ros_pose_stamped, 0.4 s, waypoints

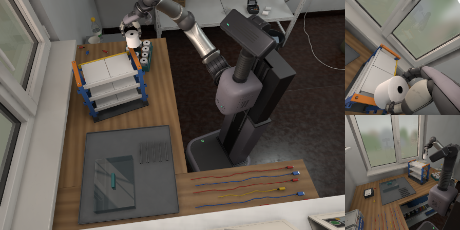R 454 -324 489, 1 1 -100, 90 -43 0, 53, tips 12 6 105, 20 72 105, 5 72 105, -9 36 47. Base. Camera 619 578 1207, -20 -50 -84, -93 37 0
pose: {position: {x: 0.4543, y: -0.3241, z: 0.4893}, orientation: {x: -0.846, y: -0.533, z: -0.004, w: 0.001}}
gripper: {position: 0.0533}
thumb: {thumb_x: 0.0124, thumb_y: 0.0059, thumb_z: 0.1045}
index: {index_x: 0.0198, index_y: 0.0718, index_z: 0.1053}
middle: {middle_x: 0.0049, middle_y: 0.0718, middle_z: 0.1055}
ring: {ring_x: -0.0091, ring_y: 0.0360, ring_z: 0.0467}
base: {forward: 0.0000, left: 0.0000, turn_left: 0.000}

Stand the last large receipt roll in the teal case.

pose: {position: {x: 0.4182, y: -0.4800, z: 0.4572}, orientation: {x: -0.898, y: -0.441, z: -0.002, w: 0.001}}
gripper: {position: 0.0390}
thumb: {thumb_x: 0.0129, thumb_y: 0.0238, thumb_z: 0.1034}
index: {index_x: 0.0190, index_y: 0.0621, index_z: 0.1042}
middle: {middle_x: 0.0051, middle_y: 0.0619, middle_z: 0.1035}
ring: {ring_x: -0.0091, ring_y: 0.0360, ring_z: 0.0466}
